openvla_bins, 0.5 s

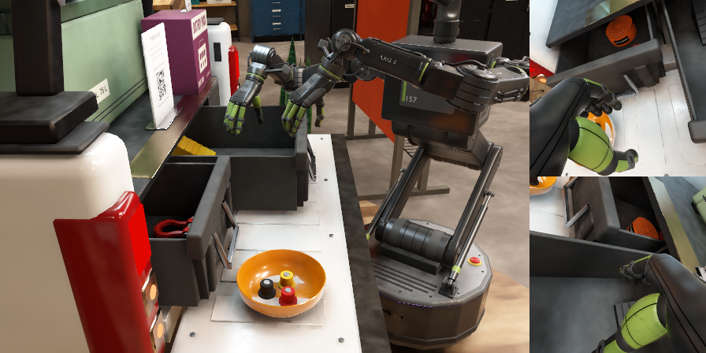R -50 -159 1421, 3 89 45, -62 37 -69, 96, tips 15 -12 123, 21 106 124, 4 106 125, -13 107 122, -28 104 102. L 106 -133 1169, 8 83 56, 95 -23 20, 58, tips 16 -15 125, 21 -86 126, 4 -90 125, -12 -94 122, -28 -95 107. Camera 721, -3 -89 -45

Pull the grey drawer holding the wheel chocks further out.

128 128 128 128 128 128 255 128 128 128 128 128 128 128 128 128 128 128 128 128 128 128 129 127 198 145 186 155 206 128 128 128 128 128 128 128 128 128 128 128 128 128 128 128
